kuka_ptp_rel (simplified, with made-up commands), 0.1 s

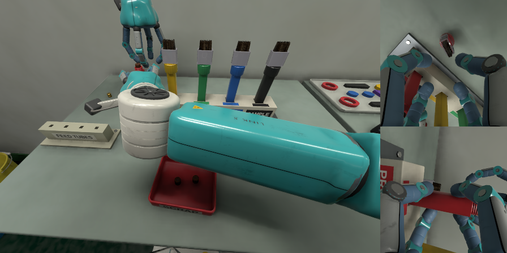R joints 43 -6 -74 79 -32 -56 120, 438 201 94, 82 51 -27, 53 -48 70, 38, tips 0 -25 123, 20 0 123, 0 26 122, -21 0 123. L joints 78 47 -80 84 -91 79 63, 518 216 124, 0 1 -100, 98 19 1, 41, tips 0 27 123, 27 0 123, 0 -27 123, -27 0 123. Torso joints 524. Base. Head 12 46. Camera 155 17 269, 68 15 -72, 22 -98 0

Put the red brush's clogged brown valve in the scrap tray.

R: GRIP(15.3)
R: SET_thumb({thumb_x 0.0, thumb_y 8.4, thumb_z -7.3})
R: SET_index({index_x -10.1, index_y 0.0, index_z -13.4})
R: SET_middle({middle_x 0.0, middle_y -10.2, middle_z -11.5})
R: SET_ring({ring_x 9.5, ring_y 0.0, ring_z -13.0})
L: PTP_REL {A1 0.54, A2 0.80, A3 0.37, A4 1.32, A5 0.43, A6 0.59, A7 -3.40}
